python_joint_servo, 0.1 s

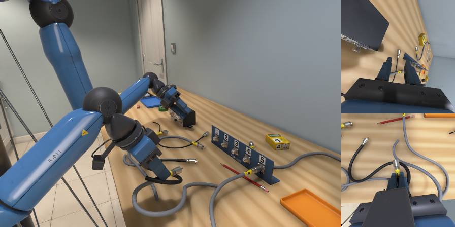R joints -34 -15 139 -8 -96 2, 372 -59 953, 47 15 -87, 45 -89 9, 10. L joints 43 2 111 45 -92 -168, 491 379 945, 67 -35 -66, 40 -57 72, 36. Torso joints 695. Base. Camera 380 -487 1262, 5 94 -34, 100 -7 -5
right.servo_j([-0.585, -0.262, 2.430, -0.137, -1.668, 0.043])
right.gripper.move(0.010)
left.servo_j([0.744, 0.042, 1.942, 0.790, -1.604, -2.933])
left.gripper.move(0.036)
torso.move(0.695)
base.move(0.000, 0.000, 0.000)

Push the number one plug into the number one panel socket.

right.servo_j([-0.679, -0.143, 2.449, -0.199, -1.794, 0.148])
right.gripper.move(0.000)
